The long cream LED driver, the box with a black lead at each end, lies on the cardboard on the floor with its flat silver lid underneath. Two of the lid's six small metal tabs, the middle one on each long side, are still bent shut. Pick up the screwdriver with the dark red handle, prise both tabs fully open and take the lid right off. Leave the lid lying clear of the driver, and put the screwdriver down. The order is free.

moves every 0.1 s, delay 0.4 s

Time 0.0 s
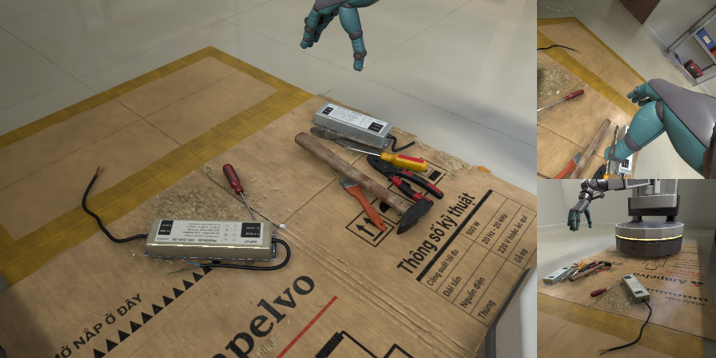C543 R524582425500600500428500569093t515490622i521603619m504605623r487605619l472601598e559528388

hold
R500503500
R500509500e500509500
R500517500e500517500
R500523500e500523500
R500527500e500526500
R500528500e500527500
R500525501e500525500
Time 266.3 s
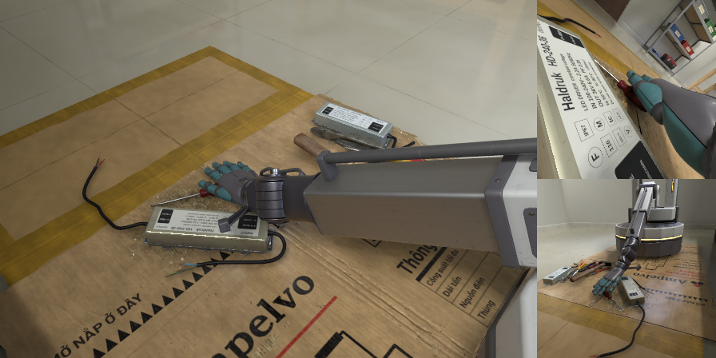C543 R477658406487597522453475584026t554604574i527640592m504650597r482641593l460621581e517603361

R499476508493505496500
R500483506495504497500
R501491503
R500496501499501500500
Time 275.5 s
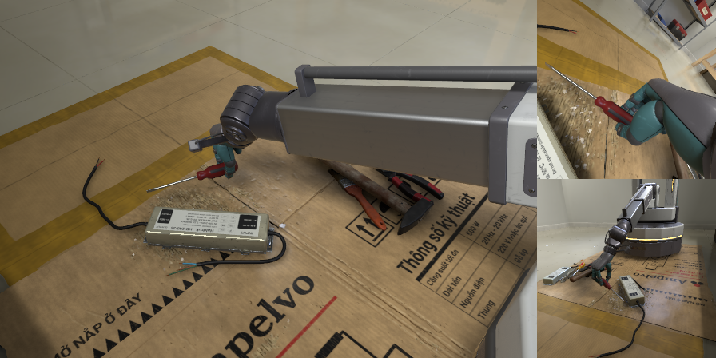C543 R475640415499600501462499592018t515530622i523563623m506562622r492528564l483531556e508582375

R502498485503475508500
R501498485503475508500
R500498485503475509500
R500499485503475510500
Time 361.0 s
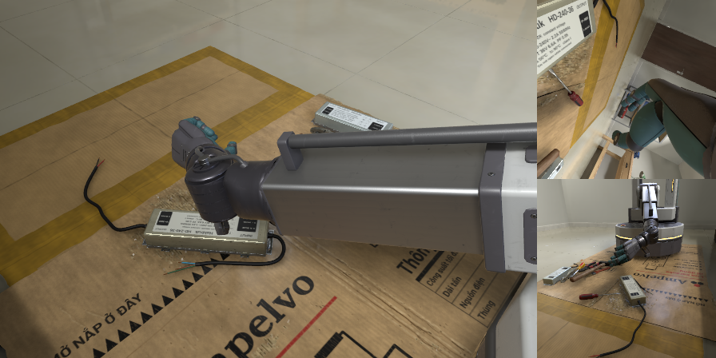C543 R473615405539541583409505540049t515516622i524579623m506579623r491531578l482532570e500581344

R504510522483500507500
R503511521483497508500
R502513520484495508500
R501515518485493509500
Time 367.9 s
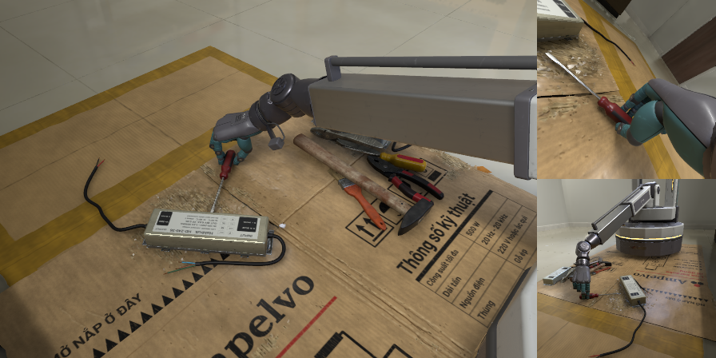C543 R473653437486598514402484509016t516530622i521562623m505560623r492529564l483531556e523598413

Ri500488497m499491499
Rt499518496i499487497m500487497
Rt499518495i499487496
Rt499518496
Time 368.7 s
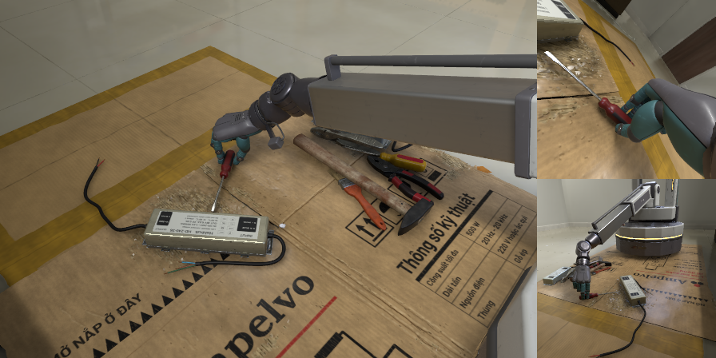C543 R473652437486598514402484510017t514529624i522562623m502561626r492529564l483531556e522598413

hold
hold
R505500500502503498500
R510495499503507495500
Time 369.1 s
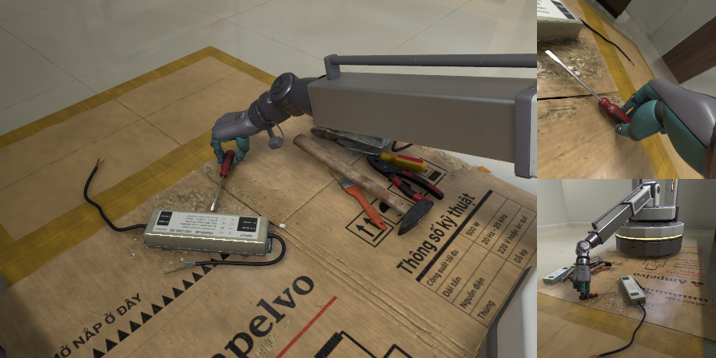C543 R473652437486598514402485510017t514529625i522562622m502561626r492529564l483531556e522598413

R513489497504510493500
R514482496505512492500t500519495i499490497
R514481495506512492500t500519496
R513481494507512492500i500491498
R511480493508511492500t500519496i500492498
R508480492509509492500t500519496m501491496
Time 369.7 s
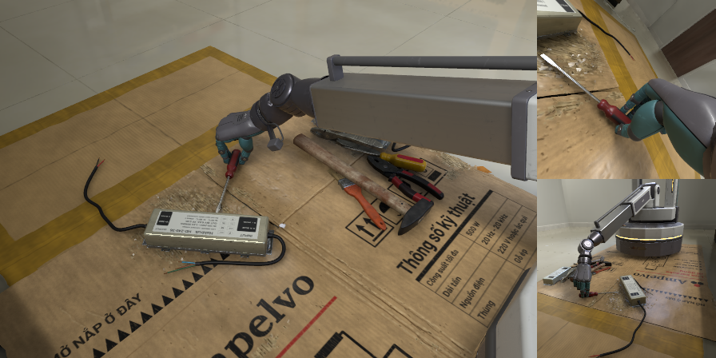C543 R478649436495598519402491520018t512527626i522560622m502560626r492529564l483531556e523592406

R501479491511504492500t500518497
R495479491514499493500
R491479489515497494500
R491480488515496494500
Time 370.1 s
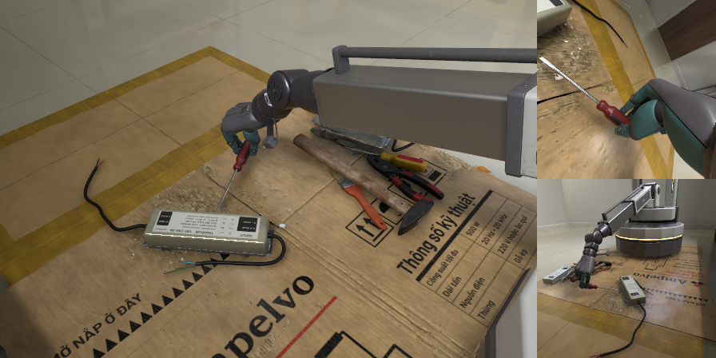C543 R483641434510595528406499535018t512526626i522559622m502559626r492529564l483531556e521583394

R491481487515496494500
R491482486515496494500
R491483485515497494500
R491484484515497494500
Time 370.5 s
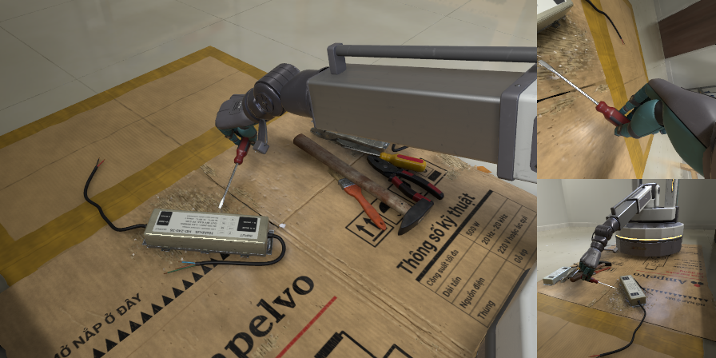C543 R482632430518587546406501535018t512526627i522558622m501558625r492529564l483531556e516578383

R491485484515496494500
R492487483515496494500
R493489483515496496500
R493491483514495497500
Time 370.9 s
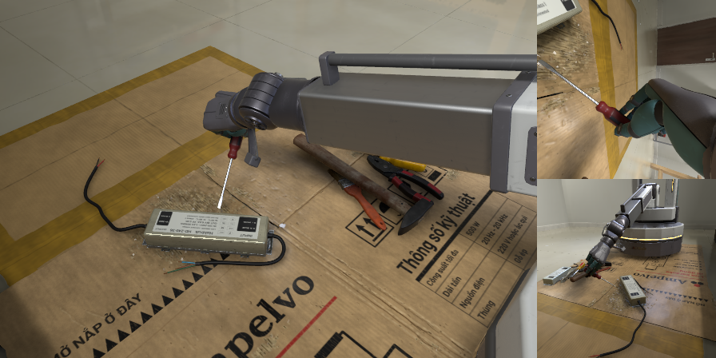C543 R478624425523573565405503530018t512526627i522558622m501558625r492529564l483531556e512577371

R494492483513495498500
R495493483512495498500
R496494483512495498500
R496495482513495498500
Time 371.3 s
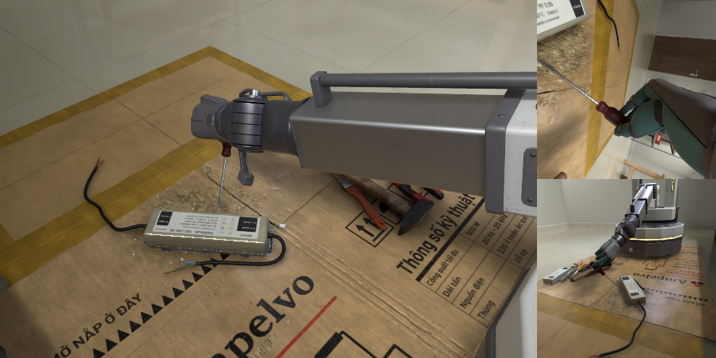C543 R475618419523556580403503526018t512526627i522558622m501558625r492529564l483531556e510578359

R496496483513495498500
R496497482513495498500
R496497482512495499500
R497498482512496499500
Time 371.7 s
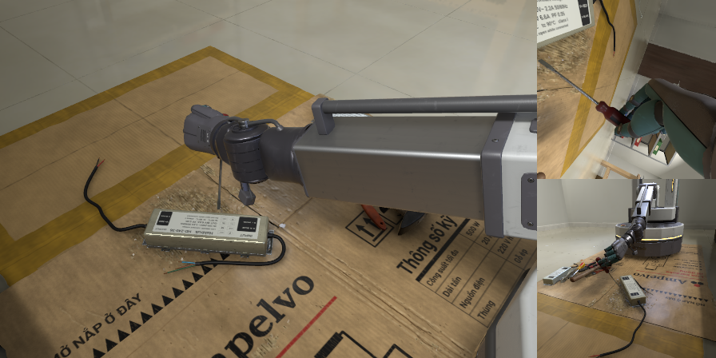C543 R472615412518540590402502519018t512526627i522558622m501558625r492529564l483531556e511582350

R497499485510496499500
R498499490507497499500
R499500495
hold
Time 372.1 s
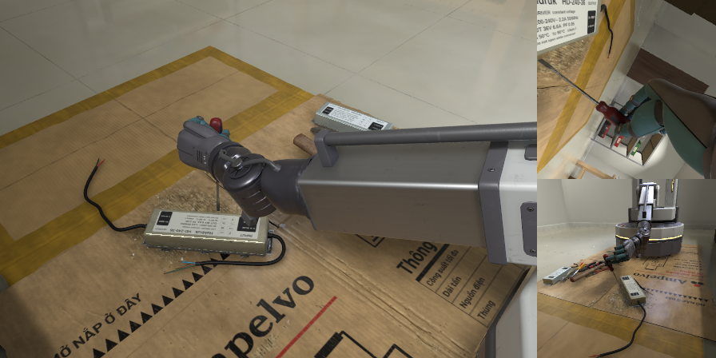C543 R470613405512523597401501512018t512526627i522558622m501558625r492529564l483531556e512588342

R500500500
hold
hold
hold
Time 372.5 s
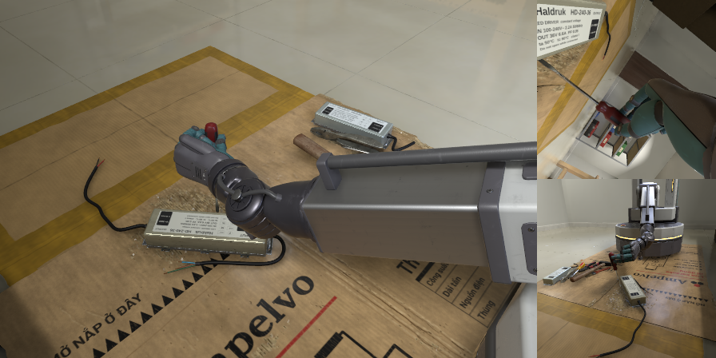C543 R469612401509514599400502509018t512526627i522558622m501558625r492529564l483531556e513590339

hold
R501499501
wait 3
R500501498499501503500
R499503496499501505500
R499503495499500504500
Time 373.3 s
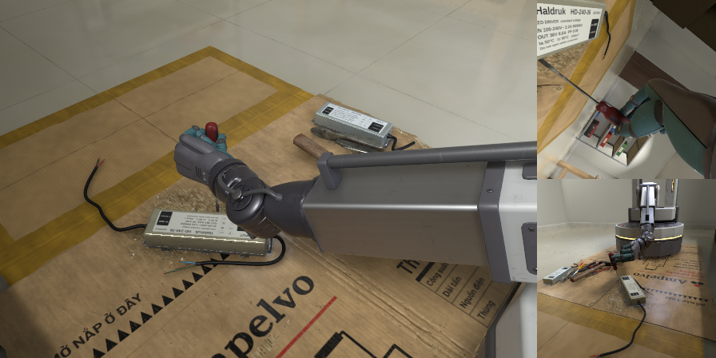C543 R470612401509515598400502509018t512526627i522558622m501558625r492529564l483531556e513590340

R499503494499500502500
R500502493
R500502494
R500501496
hold
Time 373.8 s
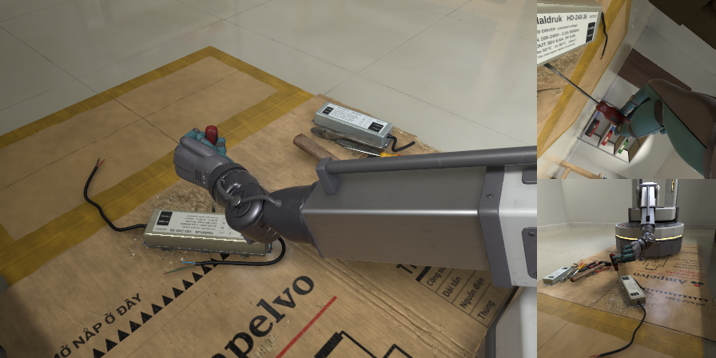C543 R469613399509516598401497510018t512526627i522558622m501558625r492529564l483531556e513591338

hold
hold
hold
hold
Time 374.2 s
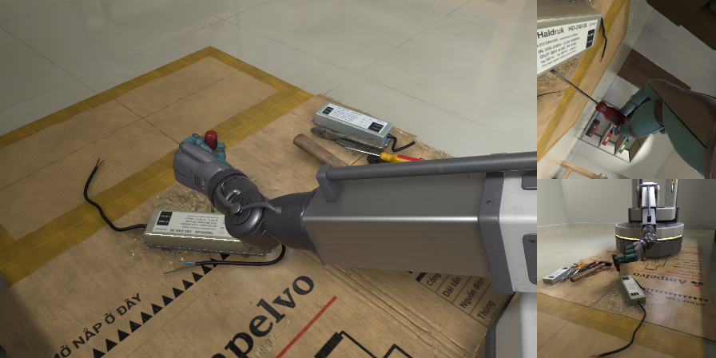C543 R469614397509517598401497510018t512526627i522558622m501558625r492529564l483531556e513591336

R499500500
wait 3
R504501500500500503500
R507503500500500505500
R507504500500500505500
R506505500500500504500
R504505500
R502505500500500501500
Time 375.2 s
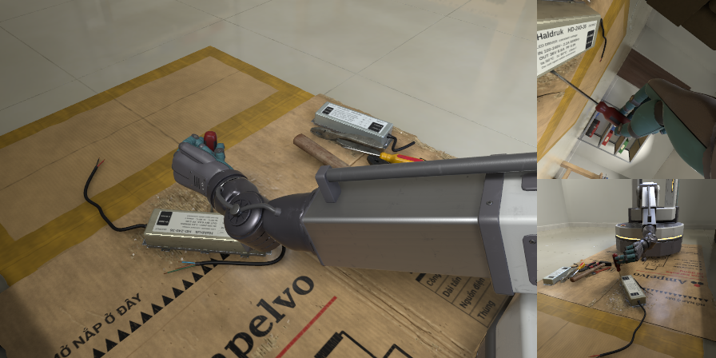C543 R470614397509517598401494510018t512526627i522558622m501558625r492529564l483531556e514593336

R500504501
hold
R500502500
hold
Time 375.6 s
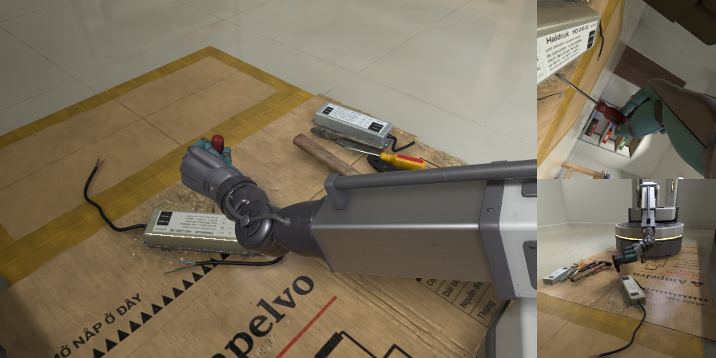C543 R472616397508517598401489510018t512526627i522558622m501558625r492529564l483531556e516595336

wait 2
Rt506538487i500494499m505488494r499502512l499501513
Rt509554473i499486495m504480488r499501508l500500510
Rt513564459i497477490m502472482r499501502l500500504
Rt512561461i496474489m499469480r500499496l501500497
Rt511558463i495472489m498466480
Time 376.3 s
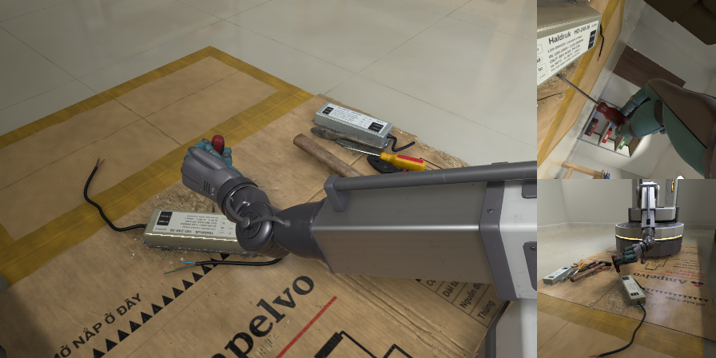C543 R472616397508517598401489510017t511526627i522558622m501558625r492529565l483531557e516595336

Rt511558463r500499496l501500496
hold
Rt511559462i495474489m498468480r500499496l501500497
Rr500500496l501500498
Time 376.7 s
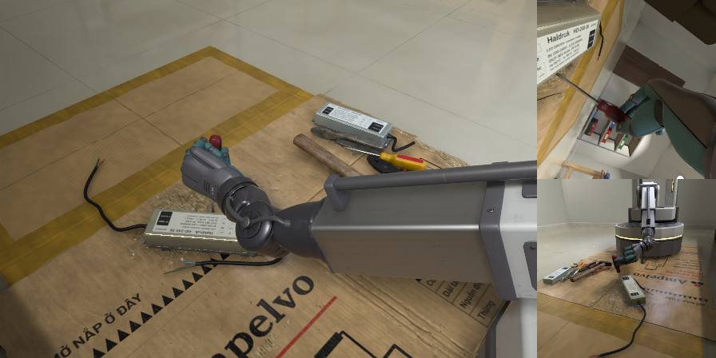C543 R472616397508516598401489510016t512531626i525561623m506561625r492530571l483531562e516595336

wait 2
R501503502498500501500t513559462r500500497
R503504504496500502500
R504504505495500503500
R504504505495499503500
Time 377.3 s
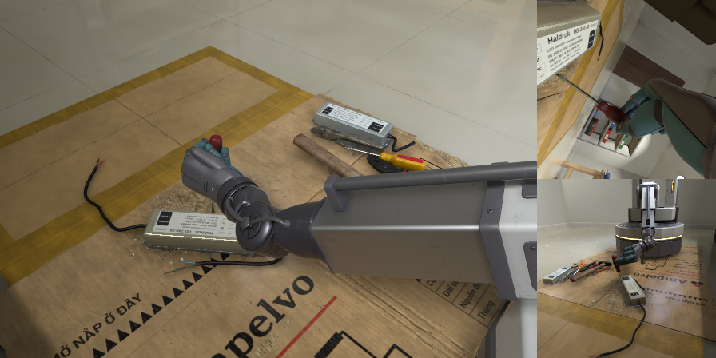C543 R472616397508516598401489510016t512530626i522560622m506561625r492529565l483531557e516595336

R503505505495499503500
R503505504496499503500
R504505504496499503500
R504506505495499503500
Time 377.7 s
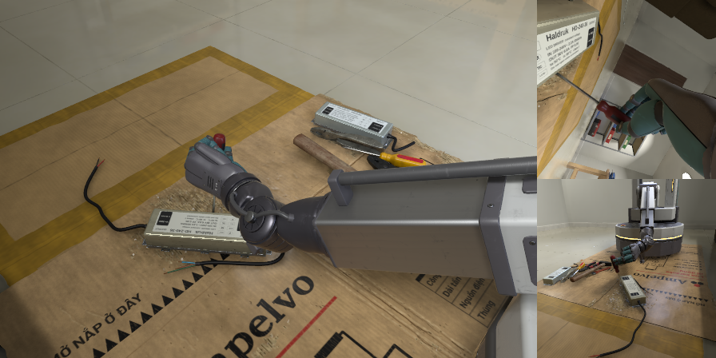C543 R473617399507522597402485511016t512530626i522560622m506561625r492528564l483531557e517594338

R503506505495500503500
R502506504496500503500
R501505501497499501500
R500505500498499500500
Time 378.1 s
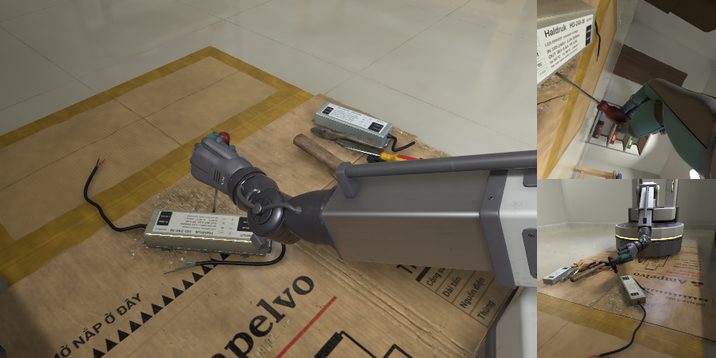C543 R475617402505527596402481511016t512530626i522560622m505561625r492528564l483531557e520594341

hold
Rt515559462
hold
hold
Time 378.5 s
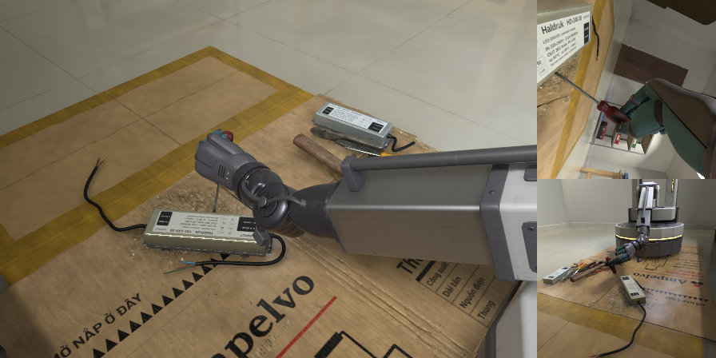C543 R476618403504530595403479511016t511530626i522560622m505561625r492528564l483531557e521593342

R499504498499503499500
R498504499498507498500
R497504499497511496500
R496504499496514495500
R496504499495516495500
R496504500495516495500
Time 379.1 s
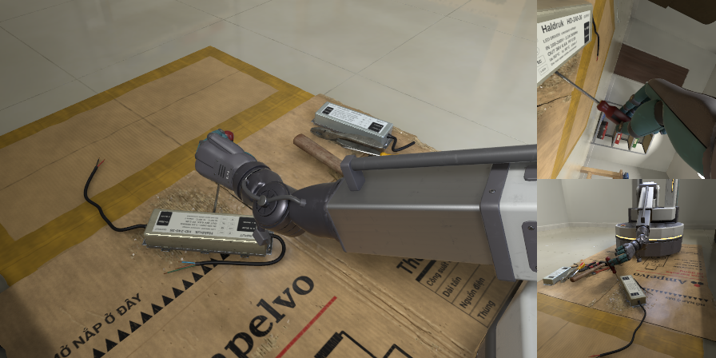C543 R476618403508531595403480514016t512530626i522560622m505561625r492528564l483531557e518593342

R496504500496516495500
R497504500496517494500
R496504500495517494500
R496504500495517495500
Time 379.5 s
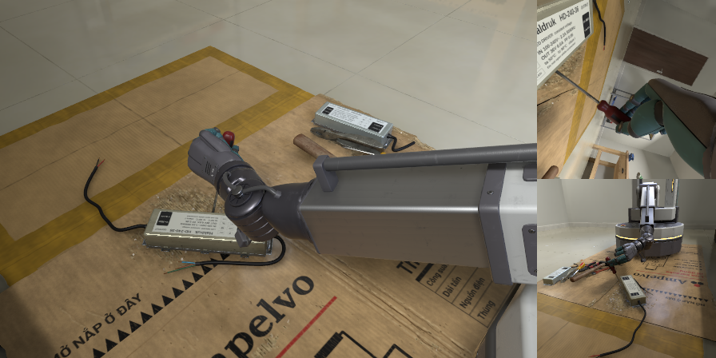C543 R476618403528534590407487534016t512530626i522560622m505561625r492528564l483531557e507590340

R497504501495517495500
R497504501495516495500
R497504501495517494500
R498504500496517494500t515560461i497475490
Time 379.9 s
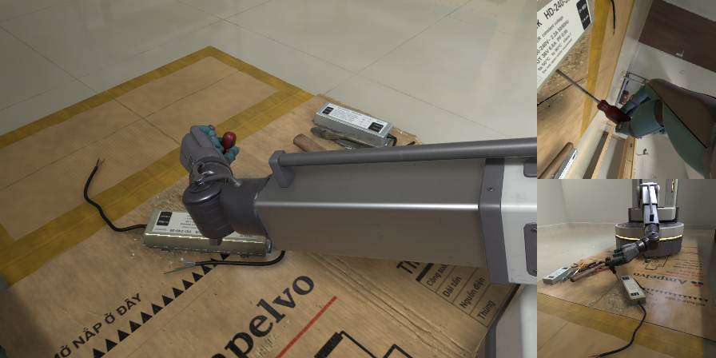C543 R476618404551536579417496555016t512530626i522560622m505561625r492528564l483531557e494588341

R497504500496517495500
R498505501496515495500
R498505501496512496500
R499505500497508498500i496477491
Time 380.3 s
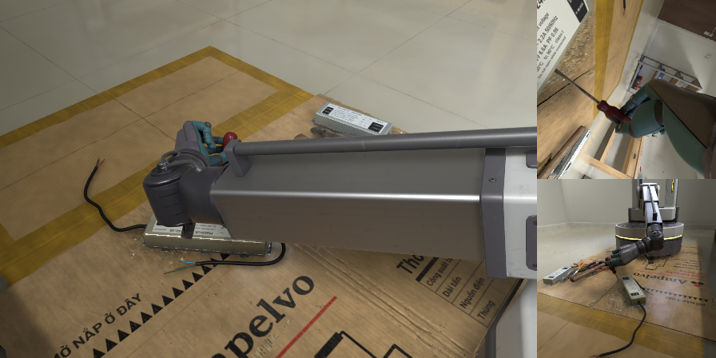C543 R476619404569535563432505573015t513529627i522559622m505560625r492528564l483531557e481587345

R499504499498505499500
hold
hold
Ri495479492
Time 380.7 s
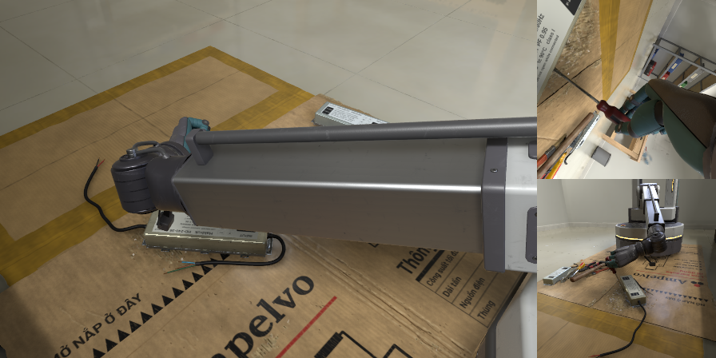C543 R476619404581534548446512583015t513529627i523559622m506560625r492528564l483531557e473587349

hold
Ri496477491
R498504499i501472488
R498505503496500500500
